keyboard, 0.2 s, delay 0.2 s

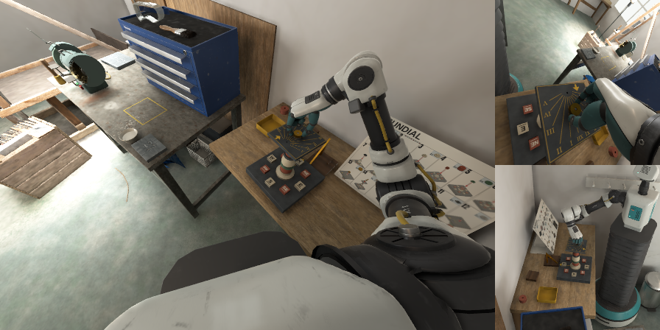R 164 399 403, 3 100 -1, -99 3 15, 13, tips 15 27 125, 15 67 126, 6 43 74, -10 40 66, -21 39 60. Base. Camera 679, 0 82 57, 100 0 0

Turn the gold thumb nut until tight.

> x13 thumb 2 11 -7 index 3 -11 -7 middle 0 0 -1 ring 0 0 -1 little 0 1 -1
